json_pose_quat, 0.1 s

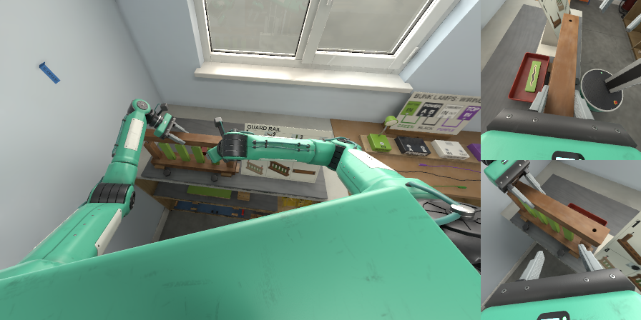R 525 -9 1093, 56 26 -79, 42 -91 -1, 70. L 687 134 1034, -25 -66 -71, -94 35 0, 48. Base. Camera 126 -15 1624, 53 -12 -84, -22 -97 0
{"right": {"position": [0.525, -0.009, 1.093], "rotation": [0.074, -0.924, -0.200, -0.318], "gripper": 0.070}, "left": {"position": [0.687, 0.134, 1.034], "rotation": [0.315, 0.527, -0.759, 0.218], "gripper": 0.048}, "base": [0.000, 0.000, 0.000]}

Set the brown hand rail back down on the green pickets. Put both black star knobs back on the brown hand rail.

{"left": {"position": [0.686, 0.133, 1.029], "gripper": 0.038}}
